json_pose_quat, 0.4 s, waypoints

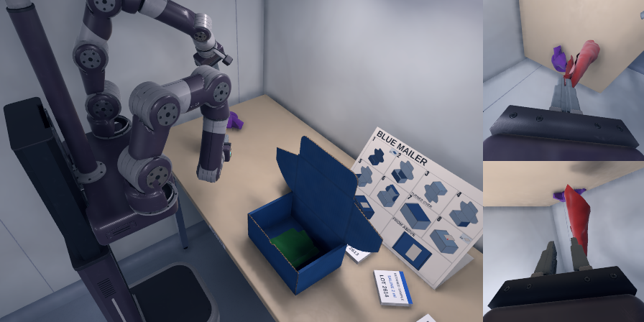R 382 23 192, 60 77 -21, -79 62 0, 30. L 451 166 365, 31 31 -90, -94 -7 -34, 2. Base. Camera -64 -870 951, 38 65 -66, 85 -53 -3
{"right": {"position": [0.382, 0.023, 0.192], "rotation": [0.564, -0.339, 0.701, 0.275], "gripper": 0.030}, "left": {"position": [0.451, 0.166, 0.365], "rotation": [0.223, -0.732, 0.643, -0.013], "gripper": 0.002}, "base": [0.000, 0.000, 0.000]}

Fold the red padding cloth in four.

{"right": {"position": [0.383, 0.023, 0.192]}, "left": {"position": [0.450, 0.166, 0.365], "rotation": [0.223, -0.733, 0.643, -0.013], "gripper": 0.000}}
